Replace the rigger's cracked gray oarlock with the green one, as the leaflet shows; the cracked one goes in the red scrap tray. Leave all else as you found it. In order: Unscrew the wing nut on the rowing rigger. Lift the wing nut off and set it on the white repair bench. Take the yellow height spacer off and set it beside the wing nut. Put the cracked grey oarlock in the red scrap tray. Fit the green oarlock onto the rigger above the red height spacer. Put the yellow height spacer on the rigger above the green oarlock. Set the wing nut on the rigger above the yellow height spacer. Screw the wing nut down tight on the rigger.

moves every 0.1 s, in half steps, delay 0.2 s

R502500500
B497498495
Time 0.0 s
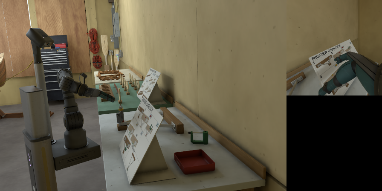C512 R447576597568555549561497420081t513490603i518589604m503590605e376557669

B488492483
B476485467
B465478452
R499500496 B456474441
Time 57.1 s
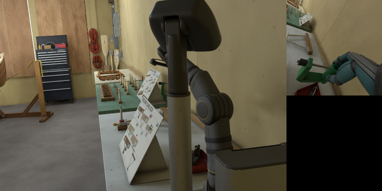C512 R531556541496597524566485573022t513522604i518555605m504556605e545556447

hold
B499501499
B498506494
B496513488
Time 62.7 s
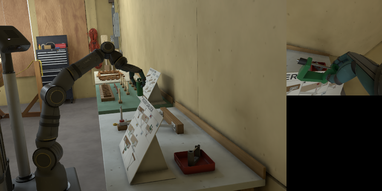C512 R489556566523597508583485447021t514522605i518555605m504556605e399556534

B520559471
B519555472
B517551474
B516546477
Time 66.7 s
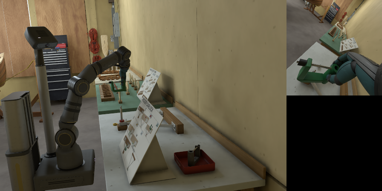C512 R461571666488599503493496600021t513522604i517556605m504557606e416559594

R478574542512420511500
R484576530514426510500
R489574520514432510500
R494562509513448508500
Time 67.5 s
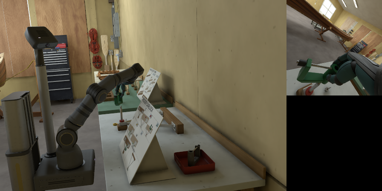C512 R455592675477597503432482571021t512522604i517556605m504557606e433571603

R501500497
hold
hold
R502506496499502503500
R504514495498502504500
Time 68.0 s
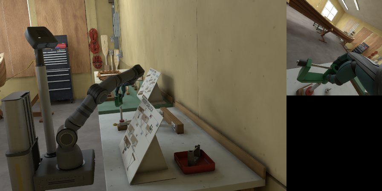C512 R455592675477597503431481570021t512522604i517556605m504557606e434571603

R504520495496502505500
R504524495
R502524496t502513496m500496498
R501524497
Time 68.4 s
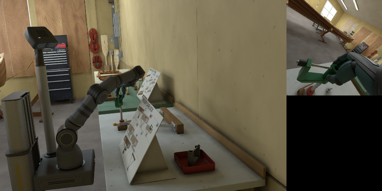C512 R455594675475597502432481571021t512522604i517556605m504557606e434571602

R501524497
R501522497
R501522497
R502520499
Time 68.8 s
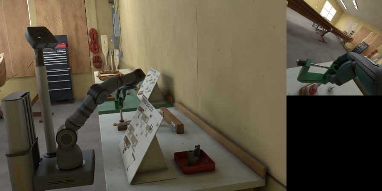C512 R455599674475597502432481571021t513522604i517556605m503556605e434571601

R500516500
hold
R501502497
hold
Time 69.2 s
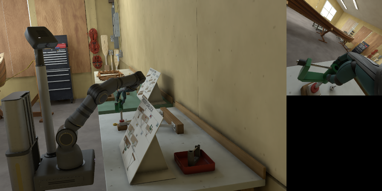C512 R456602674475597502432481571021t513522604i517556605m503556605e434571600

hold
hold
R500514500
R500532500e507504493
R500550500497500499500
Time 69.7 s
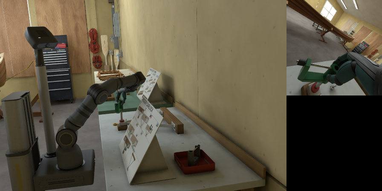C512 R456602674475597502432481571021t513522604i517556605m503556605e434571600

R500558500
R500560500494500499500
R500556500
R499546498
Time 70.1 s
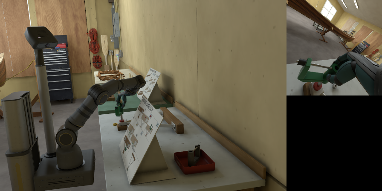C512 R455609674475597501432482571021t513522604i517556605m503556605e435572599

R499534498t501510498i500493499m500497500
R501520497t500503500i500498500m500499500
Rt500499500i500501500m500501500
Rt500499500
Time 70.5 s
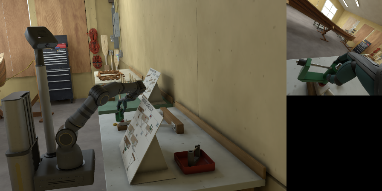C512 R455617675475597499432483572022t513522604i518556606m503557605e436572599

Rt500498500i500502500m500502500
R500500500t500498500i500502500m500503500
Rt500495500i500507500m500506500
Rt500494500m500506500
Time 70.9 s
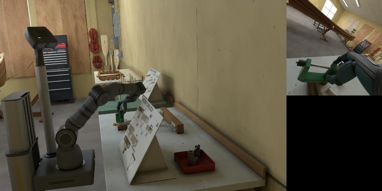C512 R455618674475597499432483572026t513520604i518558606m503558605e436573599

hold
hold
Ri500501500
hold
hold
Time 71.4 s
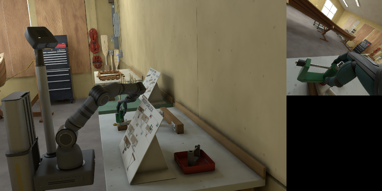C512 R455618675475597499432483572038t513514604i518565606m503565605e436573599

hold
R501476497t500499500i500501500m500501500
R501450497
R501426497m500501500
R500412500500502500500t500499500
R496404505495518496500
R490402514491538494500
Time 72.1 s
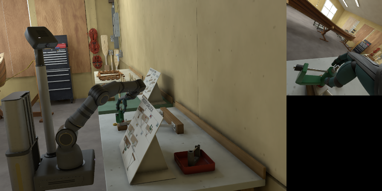C512 R455612675475597499432483572040t513513604i518565606m503566605e436572599

R477414533488556489500
R464436554488564489500
R455470572488570489500
R452504582489572488500
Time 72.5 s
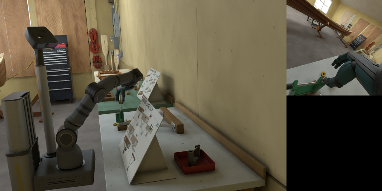C512 R454598677478598499444489582040t513513604i518566606m503566605e430568600

R455542575491574487500
R460572565490578485500
R470596548493580486500
R478612535493582486500
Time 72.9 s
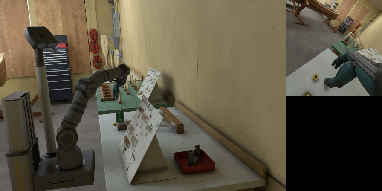C512 R447596689484599499480498598040t513513604i518566606m503566605e419561601

R486622522494582485500
R489624515496582483500
R491618508499578484500
R492610506500572486500
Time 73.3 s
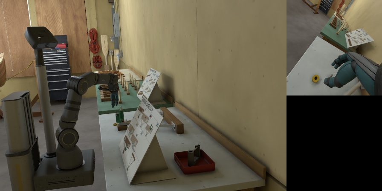C512 R443613696491600498525504597041t513513604i518566606m503566605e409558601

R495588503502556489500
R497568502502540492500
R500540500
hold
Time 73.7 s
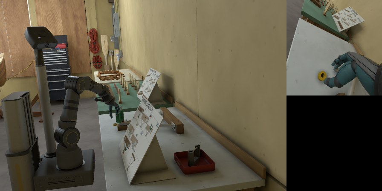C512 R442632698499600499564501577041t513513604i518566606m503566605e405558606

R501506497502504499500
hold
hold
hold
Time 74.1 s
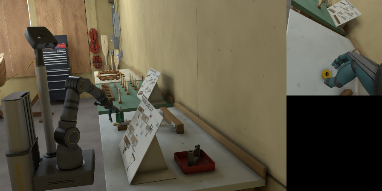C512 R442636698500600500569500572041t513513604i518566606m503566605e405559607

hold
R503514498
R505528497498502501500t500503500i500497500m500497500
R503538498t500504500m500499500
R503536498t501508499i500495499m500497499
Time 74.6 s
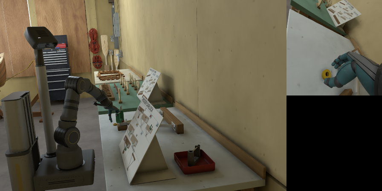C512 R442636698501600500569499572041t513513604i518566606m503566605e405559607

R502526499t500501500i500498500m500499500
Ri501500500m500499500
Ri500501500
Rt500501500i500498500m500498500
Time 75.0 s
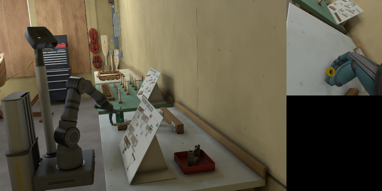C512 R442642698500600499570500572032t513518604i518561605m503563605e406560610

Rt500504500i500495500m500495500
hold
Rt500504500i500495500m500495500
Rt500504500i500495500m500495500
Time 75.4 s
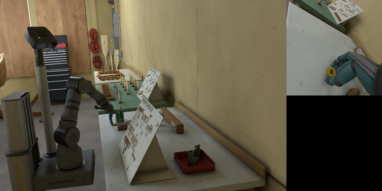C512 R442642698500600500570500571028t513519604i518559605m503559605e406560610

Rt500499500i500499500m500495500
Rt500502500i500497500m500500499
Rt500506498i500495498m500500499
Rt501512498i500493498m500499499
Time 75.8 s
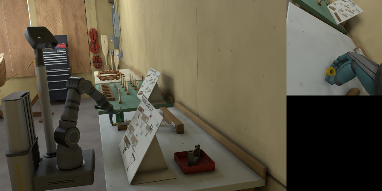C512 R442642698500600500570500571026t513518605i518558606m503556605e406560610

Ri500493498m500497499
hold
Rt500510498i499492498m500496499
hold
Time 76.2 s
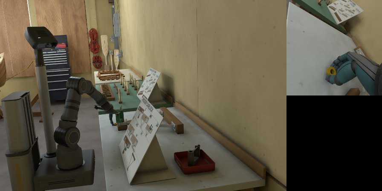C512 R442642698500600500570500571024t513521604i518558605m503557605e406560610

hold
R501480497501504502500
R502456496501512502500
R503422498500526500500
R502398496500538500500
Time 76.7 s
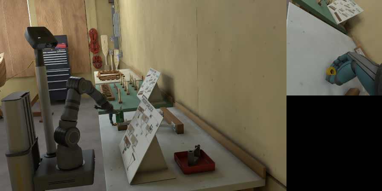C512 R442640698500600500571500570023t513521604i518557605m503557605e406559609

R504382495500546500500
R506374491500550500500
R508374487500552500500
R509374482500552500500
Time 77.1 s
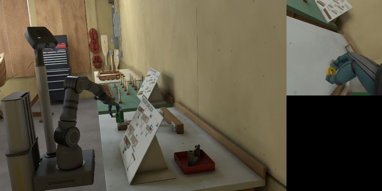C512 R442626697500600500583500555023t513521604i518557605m503557605e403558607

R513376474500552500500
R519380465498552501500
R529394451498550501500
R537414438498550501500
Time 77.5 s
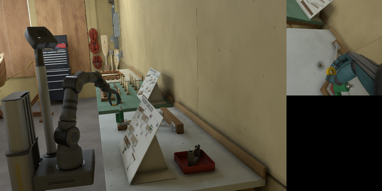C512 R444605695500600500596500529023t513521604i518557605m503557605e402558608

R547448424500548500500
R553482415499548498500
R549520423499546498500
R537548438498542501500
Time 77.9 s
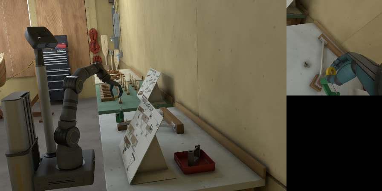C512 R451593683499600500600501498023t513521604i518557605m503557605e402558607

R523558462498532501500
R512554479500524500500
R506536491
hold
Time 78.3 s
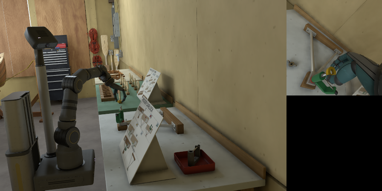C512 R455599676499600499598501480023t513521604i518557605m503557605e402557605

hold
hold
hold
R502502499498500501500
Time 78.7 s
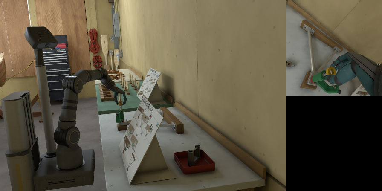C512 R456603675499600500597501476023t513521604i518557605m503557605e402558606

R503506498
R503512498
R503520498498500501500
R502524499
R502524499
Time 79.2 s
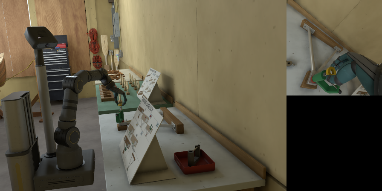C512 R456604675499600499597501476023t513521604i518557605m503557605e402558606

R501524497
R501522497
R501518497
R502514499
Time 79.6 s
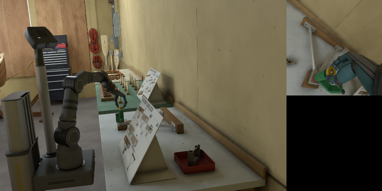C512 R456609675499600498597501476023t513521604i518557605m503557605e403558606

R502510499
R501508497t500508498i500495499m501497499
Rt500503500i500498500m500499500
Rt500499500i500501500m500501500
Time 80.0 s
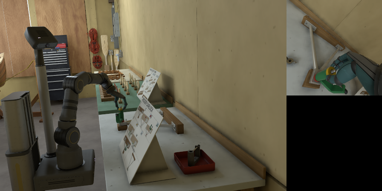C512 R456611675499600498597501476023t513521604i518557605m503557605e403558606

Rt500499500i500501500
R502500499t500498500i500502500m500502500
Rt500498500i500502500m500503500
Rt500494500i500506500m500506500
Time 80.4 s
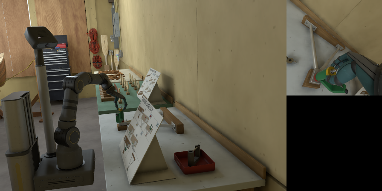C512 R456611675499600498597501476027t513519605i518559605m503558605e403558606

Ri500505500m500506500
Rt500496500
hold
hold
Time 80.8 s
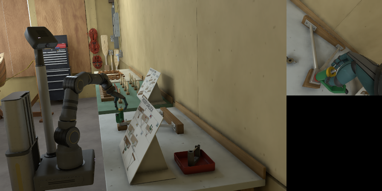C512 R456611675499600498597501476038t513514605i518565605m503565605e403558606

hold
R501480497t500503500i500499500
R502460499t500508499i500496500m501498500
R503440501t500502500i500499500m501500500
R503434508500498500500t500505500i500497500m500498500
R505448525500494500500t500498500i500499500m500498500
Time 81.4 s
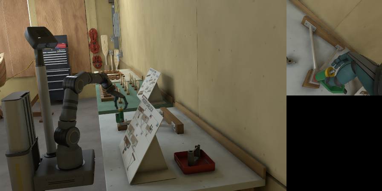C512 R456608675499600498597501476033t513518604i518563605m503564605e403558606

R507472546502492499500
R512508570502488499500
R515538589502486499500i500501500
R516564596502484499500
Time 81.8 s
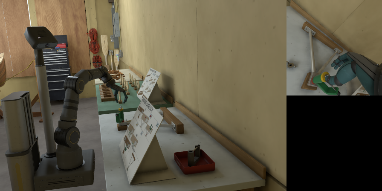C512 R456600679499600498597501478032t513518604i518561605m503563605e404559609

R514582595502484499500
R514596583502484499500
R512606570502484499500
R508608550503486501500
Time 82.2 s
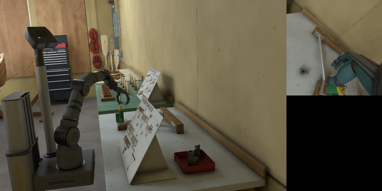C512 R459610695499600498599500487033t513516604i518562605m504562605e410568623

R506602533503486501500
R503584518503490501500
R503562508502492499500
R501538502
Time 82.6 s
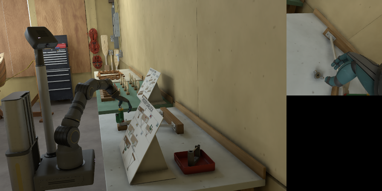C512 R460625703499600499600501494033t513516604i518562605m504562605e412572627

hold
hold
hold
hold
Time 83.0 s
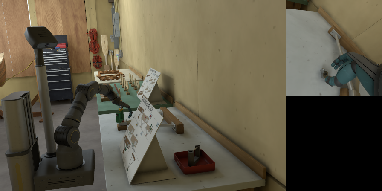C512 R460634705500600499600500497033t513516604i518562605m504562605e412573628

R502510499
R502522499
R502532499
R502534499t500502500i500497500m500498500
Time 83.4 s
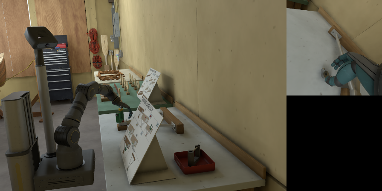C512 R460635705500600500600500497033t513516604i518562605m504562605e412573628

R502532499i500498500m500499500
R501528497t501507499i500495499m500498499
R501518497t500500501i500499500m500500501
Rt500503500i500497500m500499500
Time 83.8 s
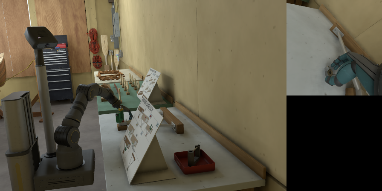C512 R460640705500600499600500497030t513518604i518560605m504561605e413574629

R502504499t500500501i500500501
Rt500503500i500498500
Rt500507499i500496499m500497500
Rt500505500i500494500m500496500
